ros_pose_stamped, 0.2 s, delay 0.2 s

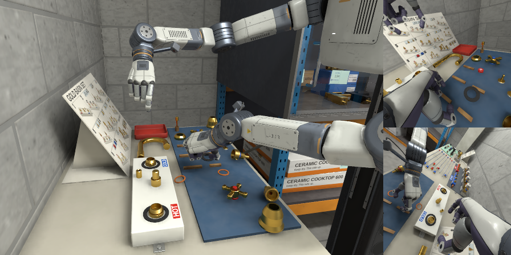R 653 -151 212, 0 -1 -100, 8 100 -1, 40, tips 15 9 117, 15 85 117, 6 43 75, -10 40 66, -22 39 60. L 492 -106 51, -16 -43 -89, -85 52 -10, 29, tips 15 -16 108, 16 -77 109, 6 -43 73, -10 -40 65, -21 -39 59. Base. Camera 680 586 416, -20 -92 -35, -98 21 2
right_pose: {position: {x: 0.6532, y: -0.1508, z: 0.2117}, orientation: {x: -0.038, y: -0.999, z: 0.003, w: 0.001}}
right_gripper: {position: 0.0400}
right_thumb: {thumb_x: 0.0151, thumb_y: 0.0090, thumb_z: 0.1165}
right_index: {index_x: 0.0149, index_y: 0.0847, index_z: 0.1174}
right_middle: {middle_x: 0.0065, middle_y: 0.0432, middle_z: 0.0745}
right_ring: {ring_x: -0.0096, ring_y: 0.0405, ring_z: 0.0659}
right_little: {little_x: -0.0216, little_y: 0.0392, little_z: 0.0597}
left_pose: {position: {x: 0.4919, y: -0.1065, z: 0.0513}, orientation: {x: 0.466, y: -0.853, z: 0.154, w: 0.176}}
left_gripper: {position: 0.0288}
left_thumb: {thumb_x: 0.0154, thumb_y: -0.0163, thumb_z: 0.1083}
left_index: {index_x: 0.0159, index_y: -0.0768, index_z: 0.1086}
left_middle: {middle_x: 0.0064, middle_y: -0.0434, middle_z: 0.0728}
left_ring: {ring_x: -0.0097, ring_y: -0.0404, ring_z: 0.0647}
left_little: {little_x: -0.0212, little_y: -0.0392, little_z: 0.0586}
base: {forward: 0.0000, left: 0.0000, turn_left: 0.000}

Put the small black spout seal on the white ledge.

right_pose: {position: {x: 0.6531, y: -0.1510, z: 0.2117}, orientation: {x: -0.038, y: -0.999, z: 0.003, w: 0.001}}
right_gripper: {position: 0.0401}
right_thumb: {thumb_x: 0.0152, thumb_y: 0.0089, thumb_z: 0.1165}
right_index: {index_x: 0.0147, index_y: 0.0843, index_z: 0.1167}
right_middle: {middle_x: 0.0065, middle_y: 0.0432, middle_z: 0.0746}
right_ring: {ring_x: -0.0095, ring_y: 0.0405, ring_z: 0.0652}
right_little: {little_x: -0.0214, little_y: 0.0394, little_z: 0.0590}
left_pose: {position: {x: 0.4514, y: -0.1663, z: 0.0279}, orientation: {x: 0.548, y: -0.785, z: 0.192, w: 0.216}}
left_gripper: {position: 0.0307}
left_thumb: {thumb_x: 0.0154, thumb_y: -0.0147, thumb_z: 0.1077}
left_index: {index_x: 0.0150, index_y: -0.0786, index_z: 0.1086}
left_middle: {middle_x: 0.0064, middle_y: -0.0436, middle_z: 0.0737}
left_ring: {ring_x: -0.0097, ring_y: -0.0404, ring_z: 0.0657}
left_little: {little_x: -0.0210, little_y: -0.0395, little_z: 0.0596}
